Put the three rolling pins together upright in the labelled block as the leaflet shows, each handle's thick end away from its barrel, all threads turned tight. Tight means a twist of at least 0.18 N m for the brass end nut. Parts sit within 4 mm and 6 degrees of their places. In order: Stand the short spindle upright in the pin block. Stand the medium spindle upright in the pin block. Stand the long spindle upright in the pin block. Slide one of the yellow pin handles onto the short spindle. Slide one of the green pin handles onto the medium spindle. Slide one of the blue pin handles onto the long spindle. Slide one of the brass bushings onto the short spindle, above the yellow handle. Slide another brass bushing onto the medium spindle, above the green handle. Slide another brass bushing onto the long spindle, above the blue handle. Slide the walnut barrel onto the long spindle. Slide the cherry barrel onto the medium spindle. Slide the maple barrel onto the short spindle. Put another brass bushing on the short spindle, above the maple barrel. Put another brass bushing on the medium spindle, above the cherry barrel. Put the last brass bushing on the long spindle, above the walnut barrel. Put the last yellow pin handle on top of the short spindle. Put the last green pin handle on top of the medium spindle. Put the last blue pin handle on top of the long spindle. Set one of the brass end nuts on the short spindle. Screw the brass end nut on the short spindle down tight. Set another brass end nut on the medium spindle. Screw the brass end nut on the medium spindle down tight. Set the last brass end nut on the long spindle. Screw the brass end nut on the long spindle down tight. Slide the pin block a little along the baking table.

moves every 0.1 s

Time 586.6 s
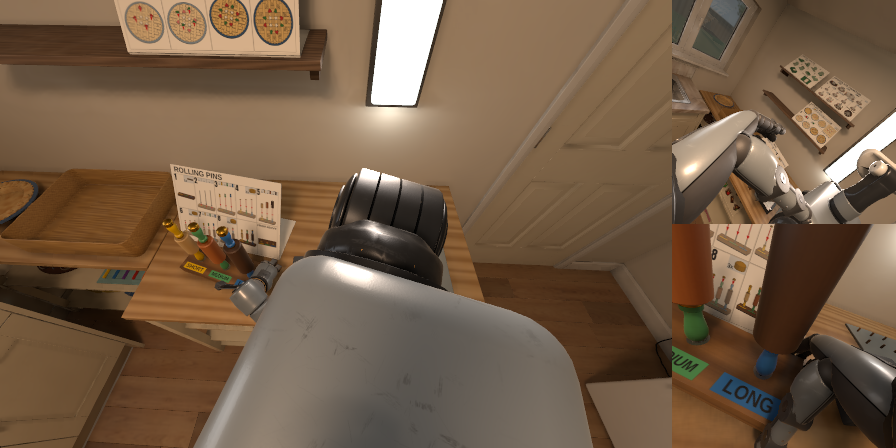C554 R436702336474596510533499594096t517480618i530613621m506610622r482605621e515612326 L449501172555525580582500443096t517513622i529394623m506393625r482393621e441579124 E429554

R498501498499499501500
hold
hold
R500500500500500500500
hold
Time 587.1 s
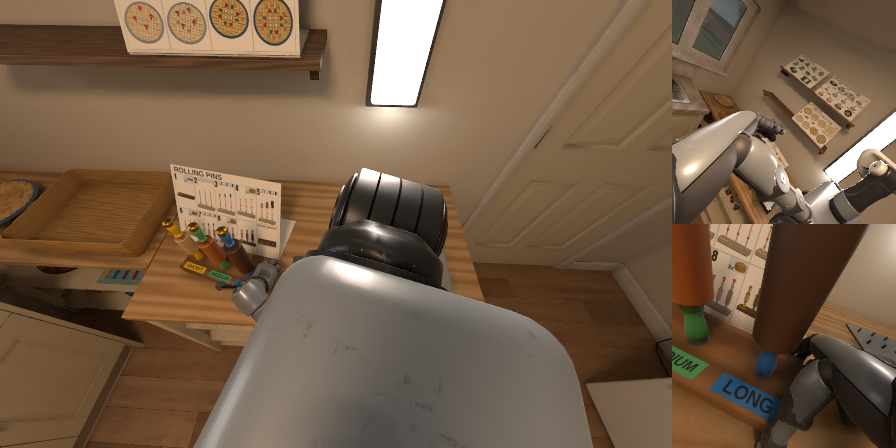C554 R436702336474596510533499594096t517480618i530612621m506610622r482605621e515612326 L449501172555525580582500443096t517513622i529394623m506393625r482393621e440579124 E429554

hold
Rt500505501i499491503m500495502r500496500
hold
Ri499491503
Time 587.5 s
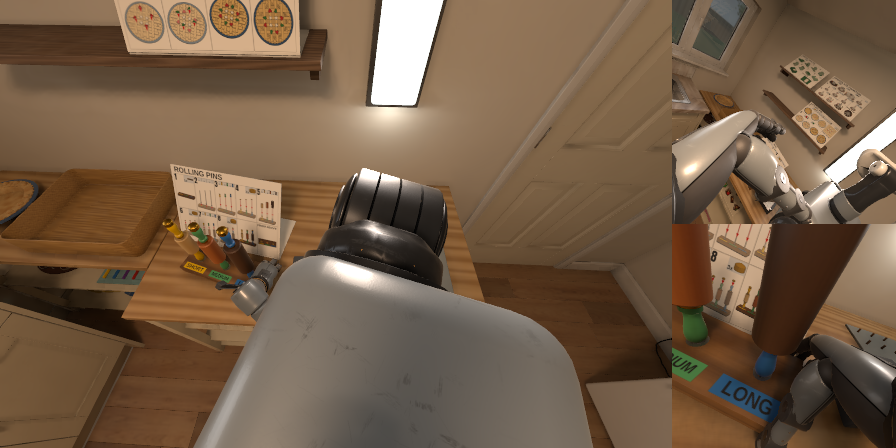C554 R436702336474596510533499594096t517483619i529609622m506607624r483601621e515612326 L449501172555525580582500443096t517513622i529394623m506393625r482393621e441579124 E429554

R498501498
R498501498500498500500t500503501i499492503
R497501498499497500500t500504502i499491504m500497501
R496501498499497500500t500505502i499490504
R495501498499496500500t499506502i499487505
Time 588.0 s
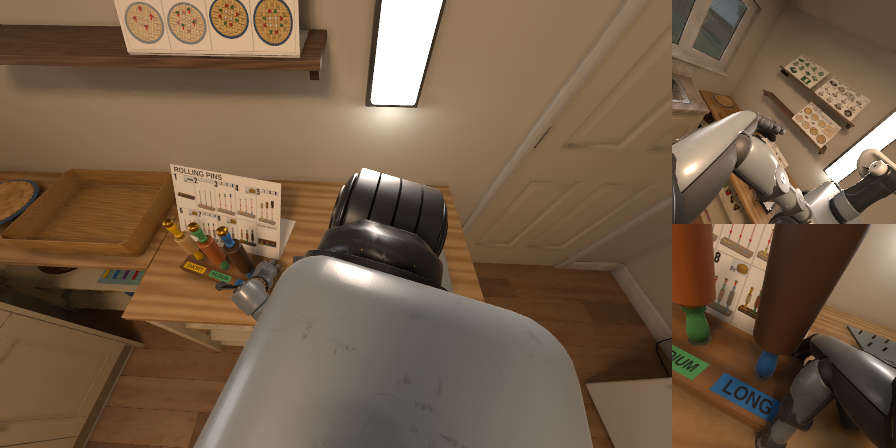C554 R435702337474596510531498595096t517484620i530611621m506607624r483601621e515612327 L449501172555525580582500443096t517513622i529394623m506393625r482393621e440579124 E429554

R494502498499495500500t499504501i499488505
R493502498499494500500
R492502497498493501500t499505501i499486505m500496501
R491502497498493501500t499507502i499484506
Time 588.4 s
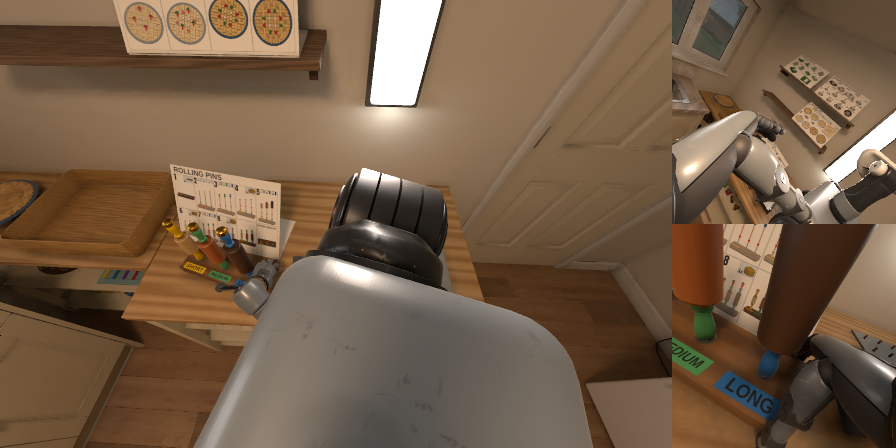C554 R435702337474596509525498597096t517484620i530612621m506607624r482602621e515611327 L449501172555525580582500443096t517513622i529394623m506393625r482393621e440579124 E429554

R490502497498492500500
R488502496498491500500t498508502i499483506r500496501
R488502495498491501500t498509502i499482506
R488502495498491501500t499510502i498480507m500495501
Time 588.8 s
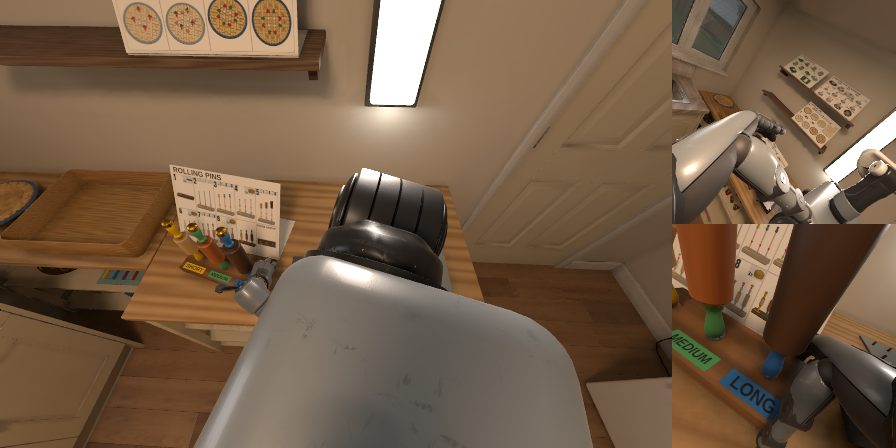C554 R433701337473596507518498598096t516485620i530614620m506608624r482604621e514610329 L449501172555525580582500443096t517513622i529394623m506393625r482393621e440579124 E429554

R488503494498492501500t501513503i499482507m500494501r500496501
R488503494498492500500
R487503494497492500500t500514503i498480507m500492501
R487503494497492501500t500515503i498478508 L495501500
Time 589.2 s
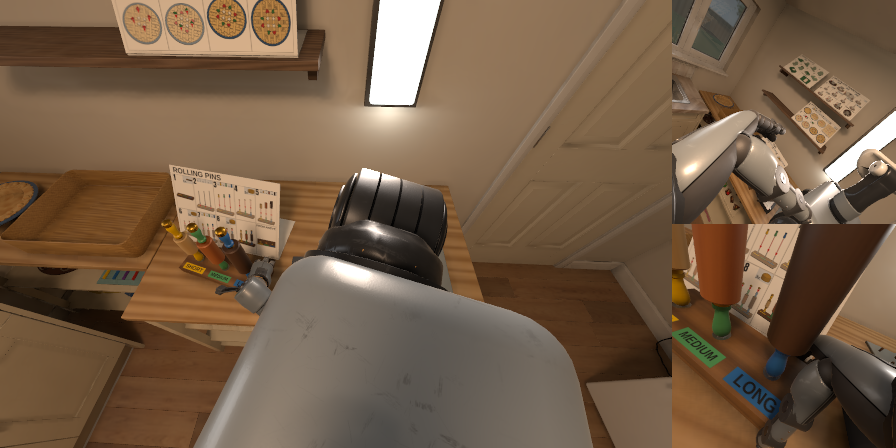C554 R431701337473596506512497599096t517486620i530616619m506609624r482604621e514610329 L449501172555525580582500443096t517513622i529394623m506393625r482393621e439579124 E429554

R487504494497493501500t500516503r500495501
R487504494497494500500t500518503i498477508m500491501
hold
Rt500519503i498475508m500490501
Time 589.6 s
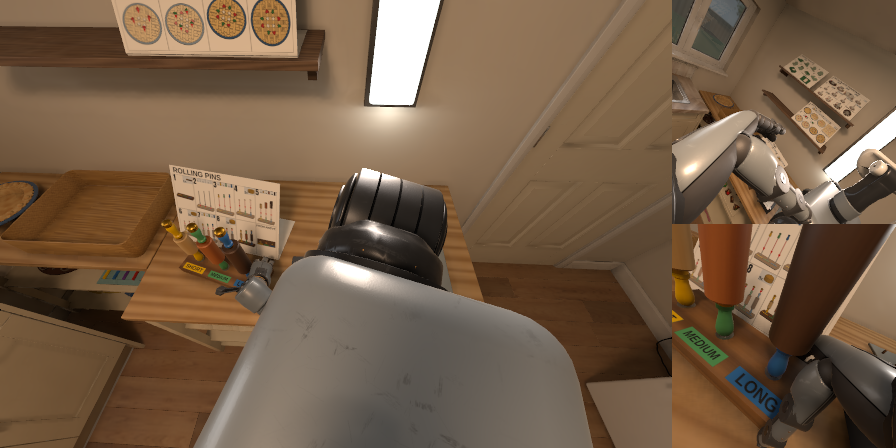C554 R431701337473596506510496599096t516487621i530616619m506610624r482604620e514610330 L449501172555525580582500443096t517513622i529394623m506393625r482393621e439579124 E429554

Rt501520503i498474509m500489502
hold
Rt501521503i498473509m500488502
R489503495497496500500t500512502i499485506m500493501r500496501
R492503495497499500500t500501500i500499501m500499500r500499500
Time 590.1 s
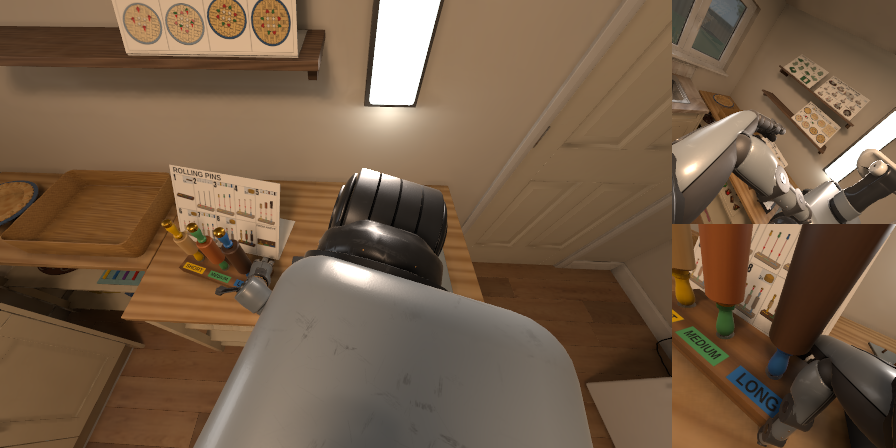C554 R431701336473596506511497599096t517489621i530618618m506612623r482606620e514610329 L449501172555525580582500443096t517513622i529394623m506393625r482393621e439579124 E429554

R494503495497502500500t500498499i500501500m500500499r500501500
R498503496497504500500t500497499i500500499m500500499e497501499
R503502496498506500500t500496498i500500499m500500499r500500501
R506501496498509500500t500496498i500501499m500500499r500500501
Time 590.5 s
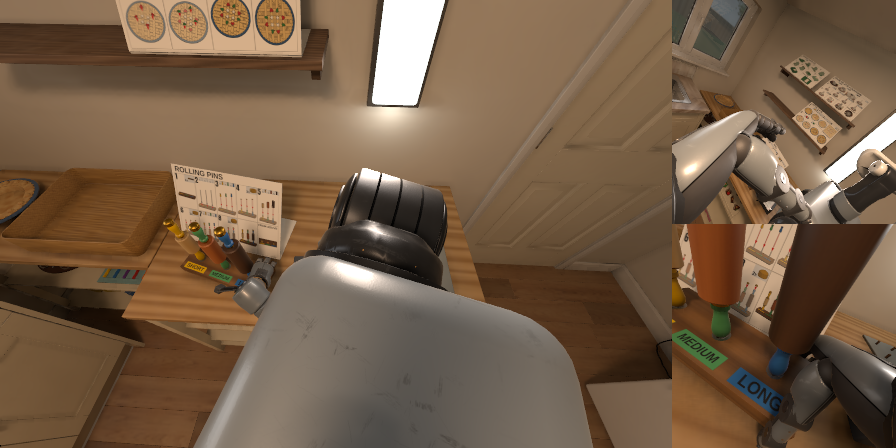C554 R433702336473596507520499598096t516485620i531620616m506614621r482611619e515610328 L449501172555525580582500443096t517513622i529394623m506393625r482393621e441579124 E429554

R508500497498510500500t500490496i501505495m500506495r499506497 L500500499
R509500498499510500500t500490497i500502497m500508494r499511493
R507500500500508499500i500499499r499511492 L500500500
R503500501500504499500t501496499i500497502m500502499r500504496
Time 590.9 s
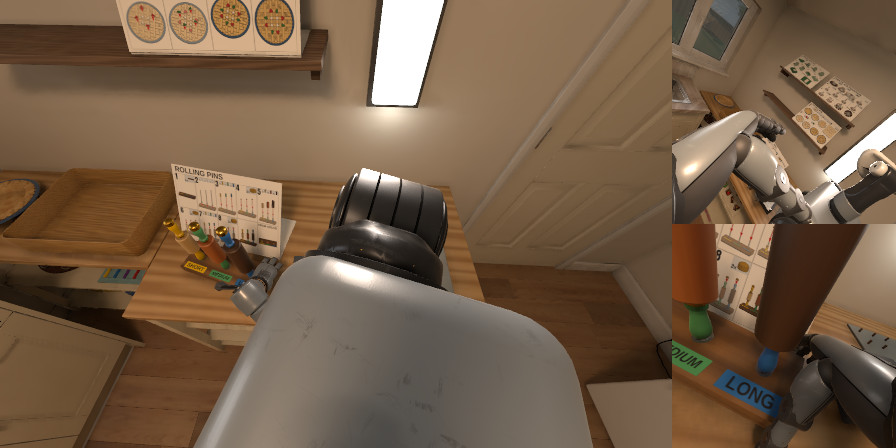C554 R436702335474596509532500595096t516475616i531621613m506622615r480622612e515612326 L449501172555525580582500443096t517513622i529394623m506393625r482393621e441579124 E429554

Rm500499501r500499500
hold
R500500500t500499499i500499501
R500500499
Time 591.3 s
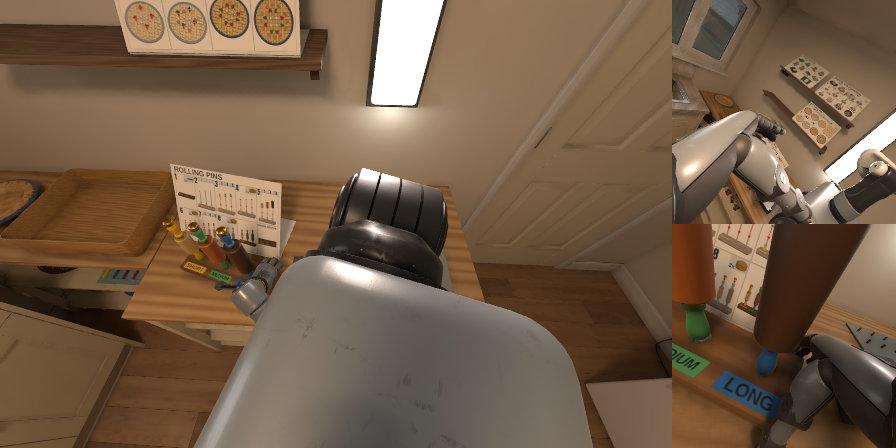C554 R436702335474596509533500594096t517474616i531620615m506621617r481620613e515612326 L449501172555525580582500443096t517513622i529394623m506393625r482393621e441579124 E429554

L500500499
R499500499i500497502m500497502r500498502 L500500499
Rt500506502i499491505m500492505r501492505
Rt500510505i499487508m500487508r501488508
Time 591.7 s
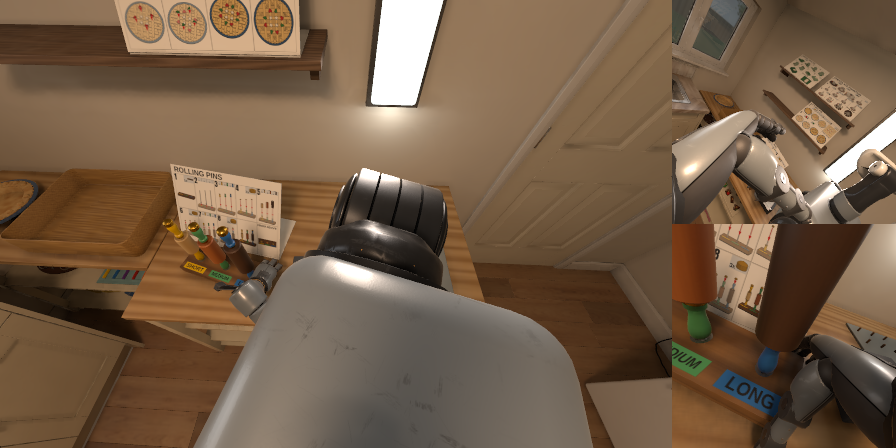C554 R436702335474596509533500594096t517477617i530615618m506615620r481615616e515612326 L449501172555525580582500443096t517513622i529394623m506393625r482393621e441579124 E429554

Rt500509504i499488507m500488506r501487506
Rt500508504i500501499m500494503r501494503
Rt500504502m500502499r500495501
Rt499502501i499488505m500495501r500496500
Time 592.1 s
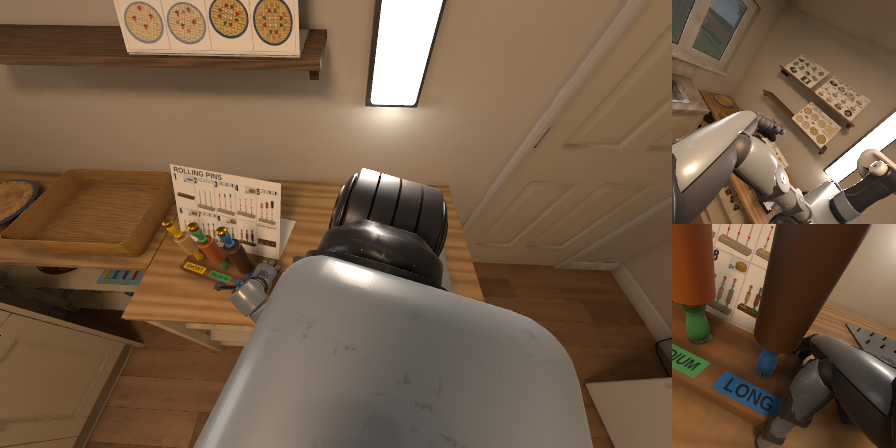C554 R436702335474596509533500594096t517483621i530615619m506612623r482605621e515612326 L449501172555525580582500443096t517513622i529394623m506393625r482393621e440579124 E429554

R500501499t499514504i498477508m500488502
Rt500529505i498470508m500482502r500498500 L500500500
Rt500528506i498473507m500486502
Ri498475506
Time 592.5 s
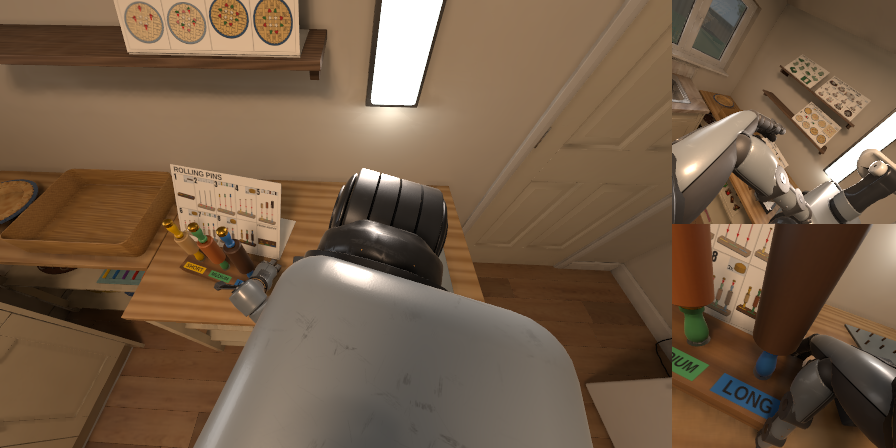C554 R436701336474596510533499594096t517484621i529610622m506608624r482602621e515612326 L449501172555525580582500443096t517513622i529394623m506393625r482393621e440579124 E429554

Rt500528505i498475506
Ri498475506
Ri498475506
R499501497
R499499497t501527505i498475506
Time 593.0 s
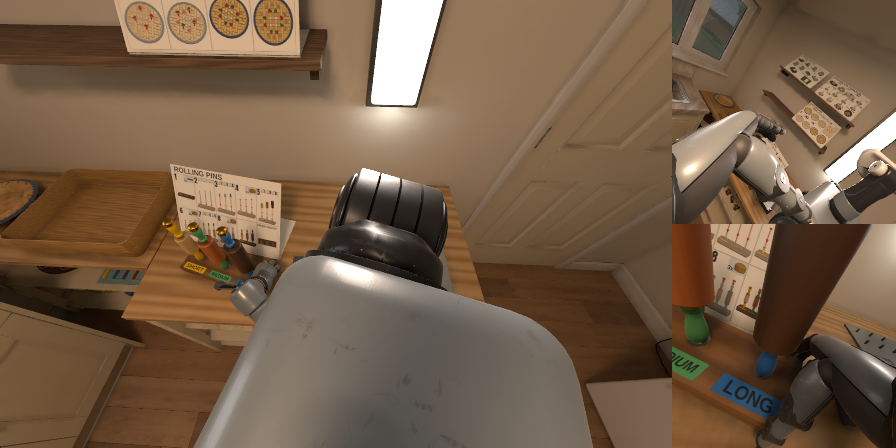C554 R436701336474596510533499594096t517485621i530610622m506609624r482602621e515612326 L449501172555525580582500443096t517513622i529394623m506393625r482393621e441579124 E429554

R499498498t501519504i499479506m500489501
R499496498t501511503i499484505m500492501
R499494497t501502500i499488504m500495500
R499494497t500498499i499490504m500496501
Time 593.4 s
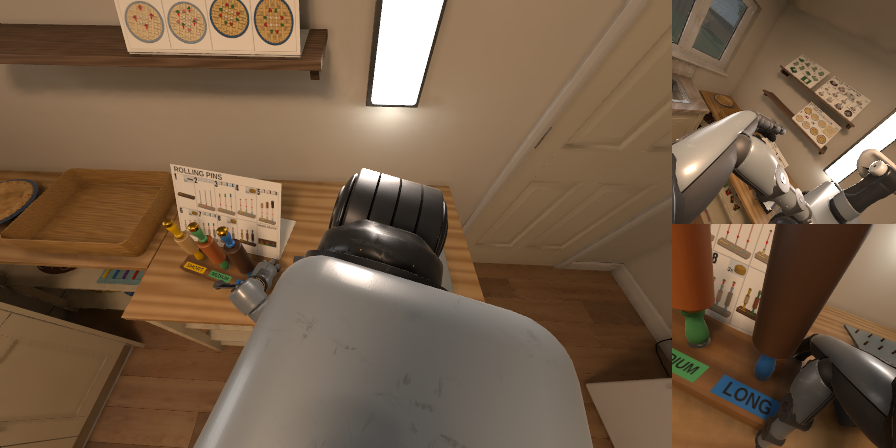C554 R436700336475596509533499594096t517485621i529609622m506609624r482602621e516612326 L449501172555525580582500443096t517513622i529394623m506393625r482393621e441579124 E429554

R499496497t500495498i500493503m500497501
Rt500503501i499490503m500494501
Rt500519505i499482505m500491501
Rt500529506i498478505m500488501
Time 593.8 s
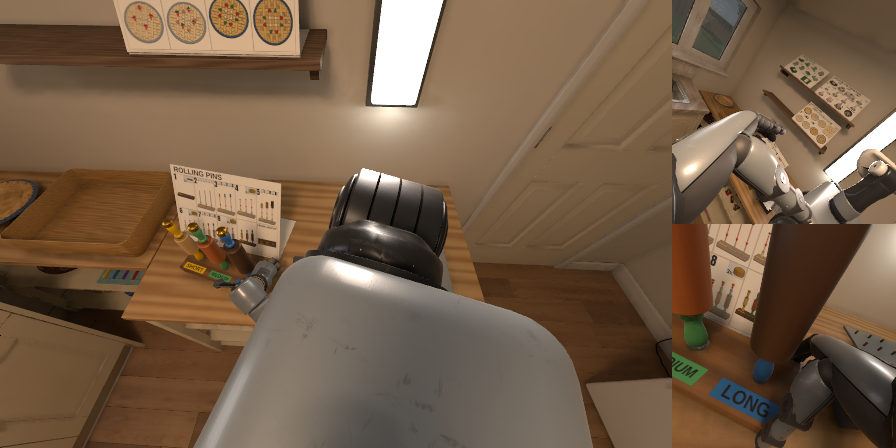C554 R436699336474596510533499594096t517484621i529607623m506607624r482602621e516612326 L449501172555525580582500443096t517513622i529394623m506393625r482393621e440579124 E429554

Rt500525505i499480505m500490501
R498503495t501530504i498475504m500484501r500495500
R498507495t501528504i498477504r501493500
R498510496t501520503i498480504m500487501
R498512497t500510502i499483504m500488501
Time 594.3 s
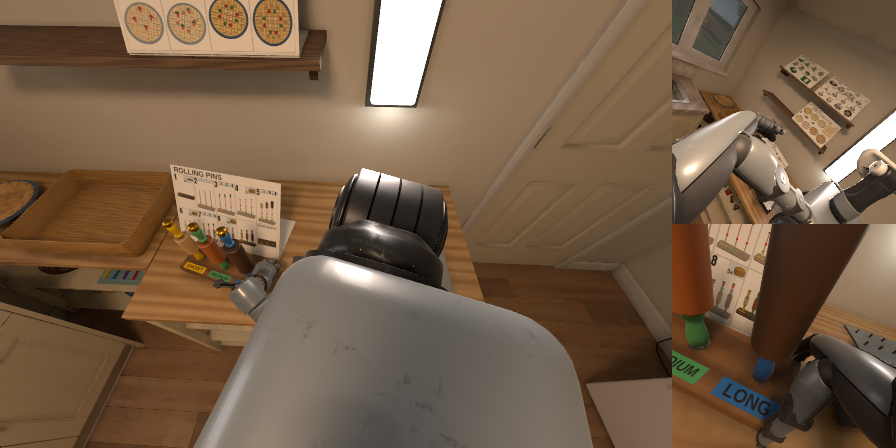C554 R435700336474596509533500594096t517487622i529608622m506608624r483596621e515612327 L449501172555525580582500443096t517513622i529394623m506393625r482393621e440579125 E429554

R498513496t500506501i499485504m500489501
R498512495500501499500t499503500i499486504m500490501
R497511494t499502499i499486504e493503496
R497509492498501500500t499500499i499487504m500490502
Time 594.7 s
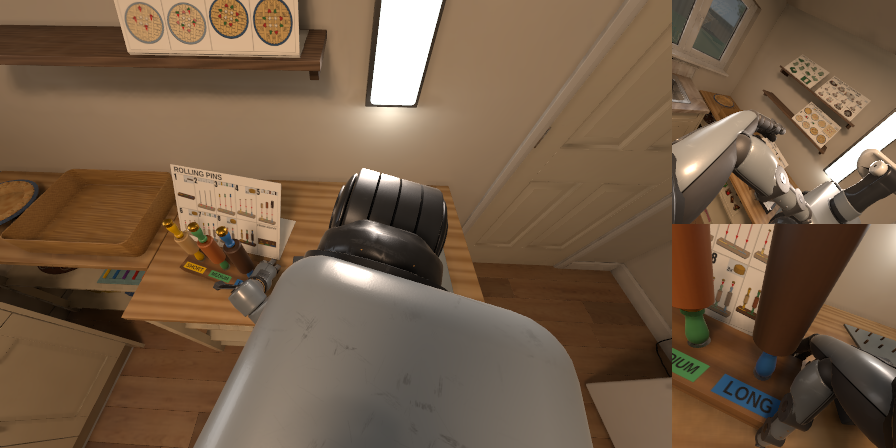C554 R435701336474596511534499594096t518486621i530611621m506609623r483596621e514613325 L449501172555525580582500443096t517513622i529394623m506393625r482393621e440579124 E429554

R497506490498502500500t499508502i498482505m500488502
R496504487t500522504i498475506m500485502
R496503486498501500500t501535504i497468506m500480502
R496503484t501534503i497467506
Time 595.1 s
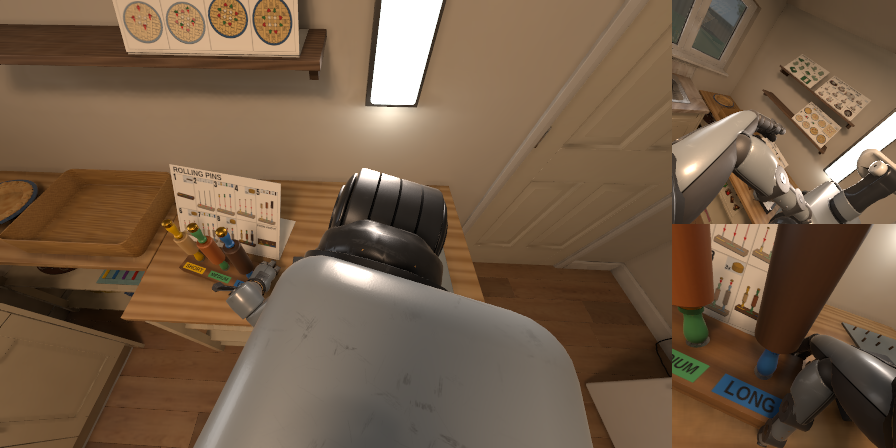C554 R435702334475596512537498593096t517488621i530611621m506610623r483596621e513613324 L449501172555525580582500443096t517513622i529394623m506393625r482393621e440579124 E429554

R496504486498501501500i497467506
R496504486498502501500t501533503
R496504487498501500500i497466507
hold
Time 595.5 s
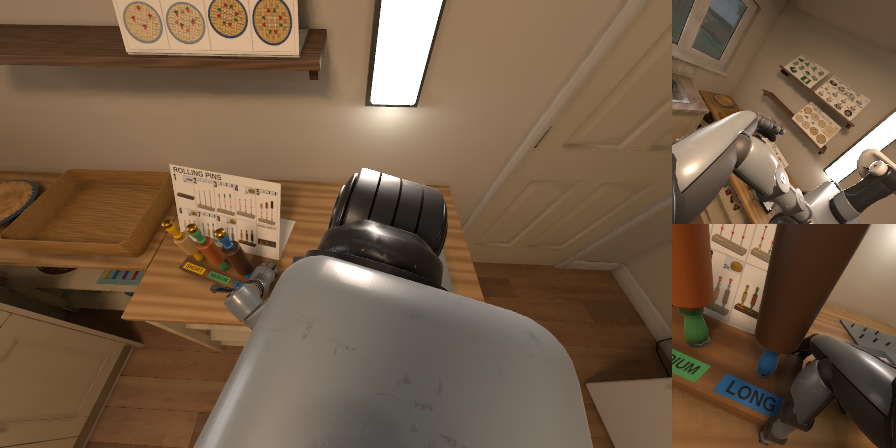C554 R434702333475596512538499592096t516490622i530612620m506611623r483596621e512614323 L449501172555525580582500443096t517513622i529394623m506393625r482393621e440579124 E429554

R497504489t502525503i498469507m500479502
Rt501516502i498473507m500482502
Rt501507501i498478507m500484502
R497503489499499500500t501500499i498481506m500486502
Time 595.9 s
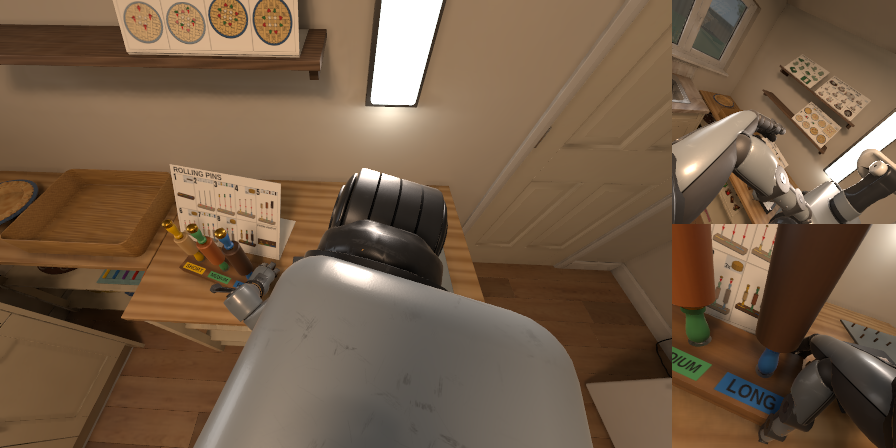C554 R434702333474596511538500592096t516491622i530615619m506613622r483596621e513614323 L449501172555525580582500443096t517513622i529394623m506393625r482393621e440579124 E429554

R496503488t501497499i498482507
R495502487t500496498i498483506m500487502
R494502485t500499500i498482506m500487503
R494503484498501500500t500512503i498476507m500485503
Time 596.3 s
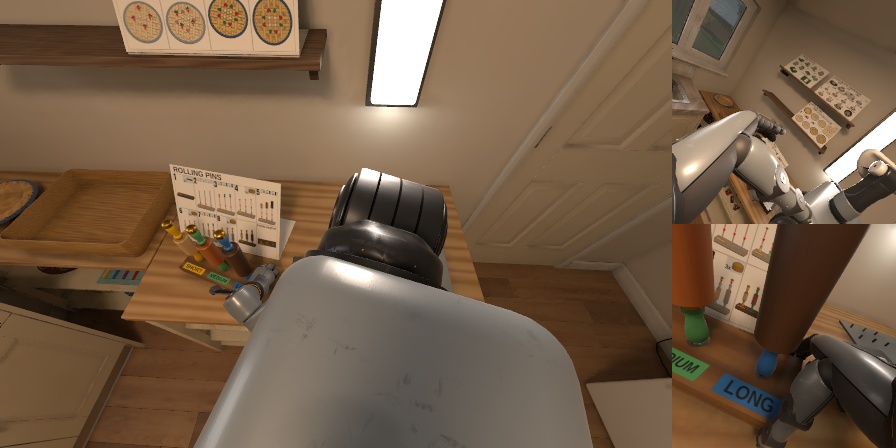C554 R434701332475596512538498592096t517486620i530613620m506609623r483596621e512614322 L449501172555525580582500443096t517513622i529394623m506393625r482393621e440579124 E429554

R493503484t500527504i498470507m500482502
R493504485497500501500t501536503i497467506m500480501
R493504484497500501500
R493504484497501500500i497466507e498507487
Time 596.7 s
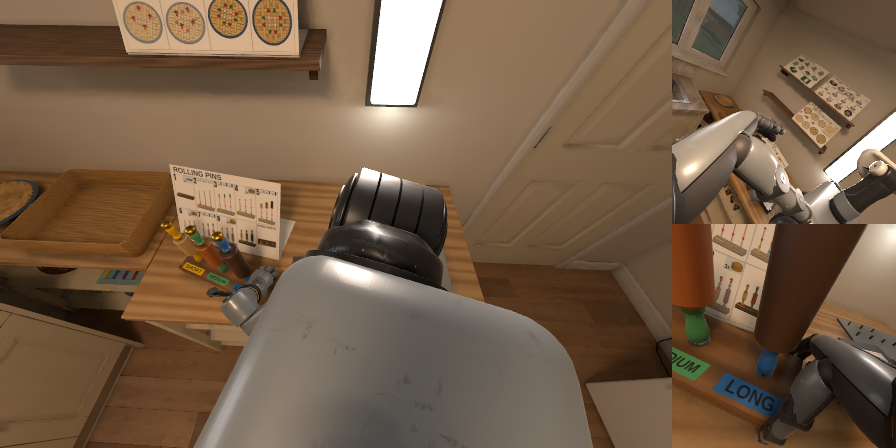C554 R433701330475596512541499591096t516491622i530613620m506611623r483596621e511615320 L449501172555525580582500443096t517513622i529394623m506393625r482393621e440579124 E429554

R493503485498501500500t501531502i497465507e498508485
R493503486499501500500t501524502i497469507m500479502
R493503487t501515502i498473507m500481502
R493503488499500500500t501506501i498477507m500483503
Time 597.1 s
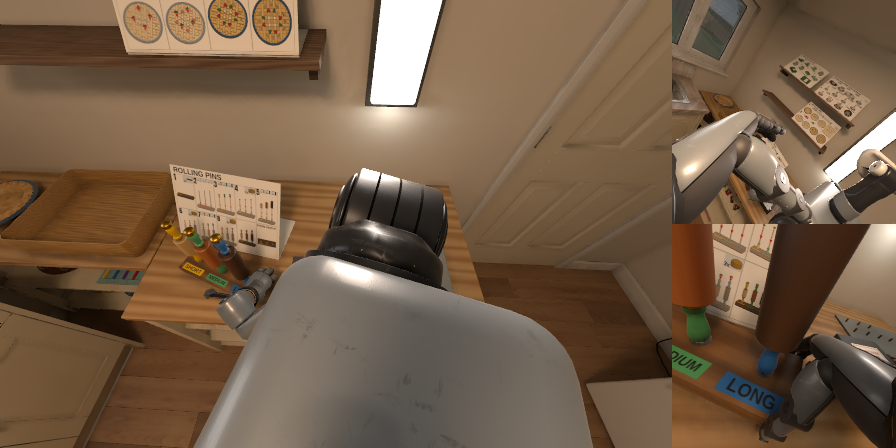C554 R433701328475596512543500590096t516492622i530615619m506613622r483596621e511617318 L449501172555525580582500443096t517513622i529394623m506393625r482393621e440579124 E429554

R493503488t501500500i498479507m500484503
R493503489500500500500t501497499i498481507m500485503
Rt501496498i498482506
Rt501496498i498483506m500487502
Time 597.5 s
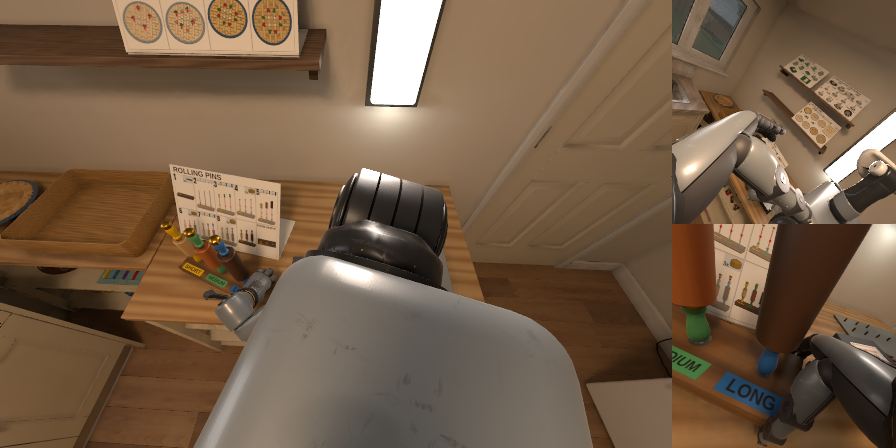C554 R432702328476596513544499590096t516488621i530614620m506612623r483596621e510617316 L449501172555525580582500443096t517513622i529394623m506393625r482393621e440579123 E429554

R494502489t500499499i498483506
R494502490498499501500t500505501i499485505
R496502493t500503501i500495502m500496501
R497502496t500499500i500501500m500501500
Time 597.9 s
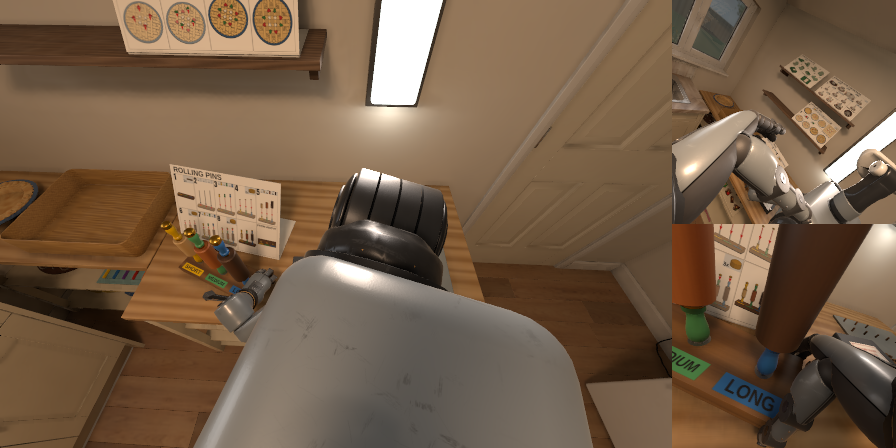C554 R433702327476596514544498590096t517488621i530613620m506611622r483596621e510617316 L449501172555525580582500443096t517513622i529394623m506393625r482393621e440579124 E429554

R499502499t500497499i500501499m500501499r500502500
R501502502t500496498i500500499m500501499r500503500
R501501502t500497498i500502498m500502498r500503500
R501500501t500494498i501505496m500505497r499506500
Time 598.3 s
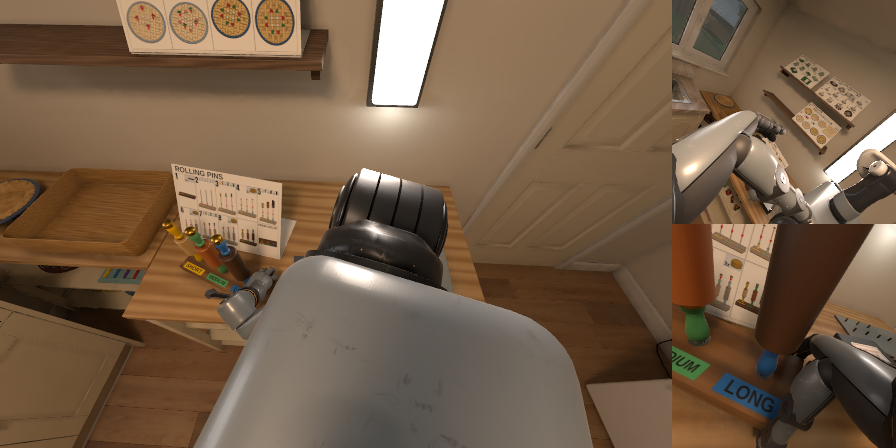C554 R434702329475596513543499590096t517484619i530615619m506614621r483598621e512617318 L449501172555525580582500443096t517513622i529394623m506393625r482393621e441579124 E429554

R503493499t500488496i501510491m500510493r499516496 L500500502
R505484498t500488494i501512489m500509493r498521492 L499500501
R506478498t500491495i501508492r498515493
R506476498i500500499m500502498r499509494
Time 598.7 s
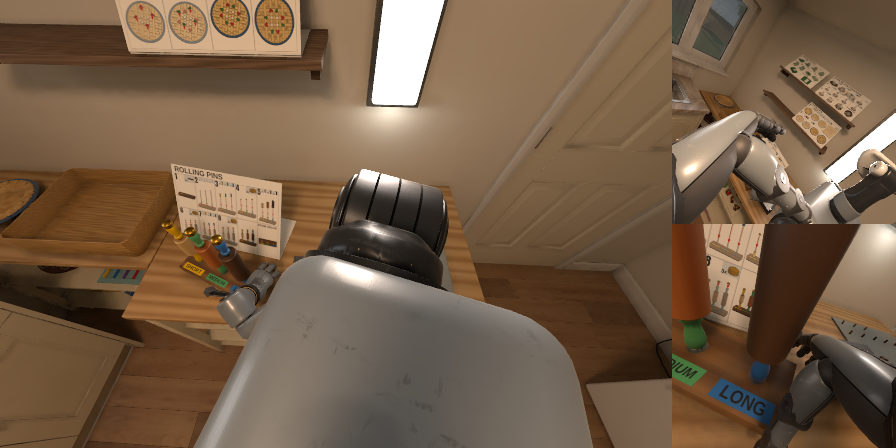C554 R435696328475596512543500590096t517474616i531627610m506624614r481618614e516616319 L449501172555525580582500443096t517513622i529394623m506393625r482393621e441579124 E429554

R507477497r499506496e510495507
R506477496 L501500500
R507475493r500502498e514500497
R508473491i500499501e516503491
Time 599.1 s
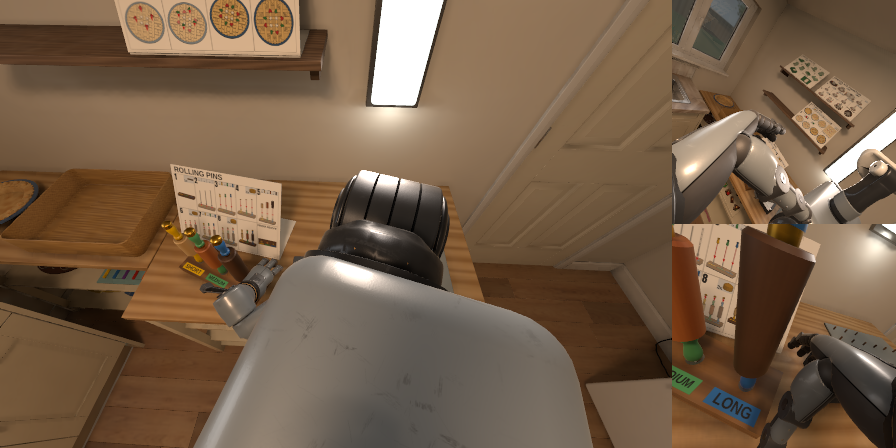C554 R438685325475596512543500590096t516470612i531624612m506624613r480624610e522615321 L449501172555525580582500443096t517513622i529394623m506393625r482393621e441579124 E429554

R510470486e518505486
R511467483e520506480
R512466482e520507475
R512468483e518507472
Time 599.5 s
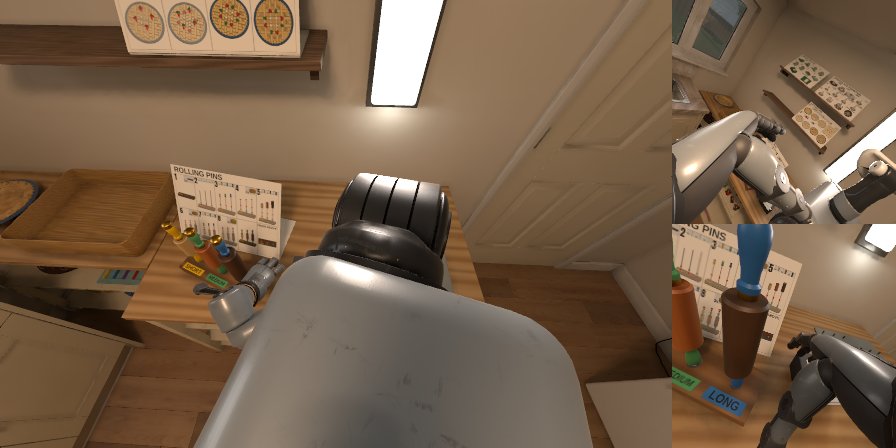C554 R443671319475596511543501590096t516470612i531623612m506624613r480624610e530617313 L449502172555525580582500443096t517513622i529394623m506393625r482393621e441579124 E429554

R510475487e514506474
R507483491e510504479 L500500500
R503491495e505503487
hold
